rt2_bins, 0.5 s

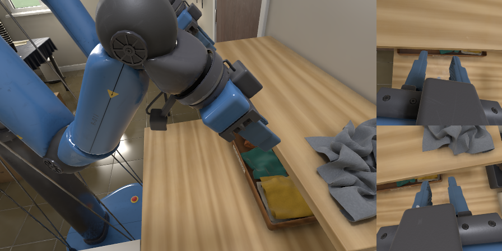R 546 -383 450, 67 1 -74, 0 -100 -1, 31. L 548 -5 450, 66 -9 -74, -14 -99 0, 40. Base. Camera 420 -599 668, 6 76 -65, 99 -14 -8

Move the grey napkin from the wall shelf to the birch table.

0 144 122 128 126 142 128 172 128 128 128 128 128 128 146 128 128 128
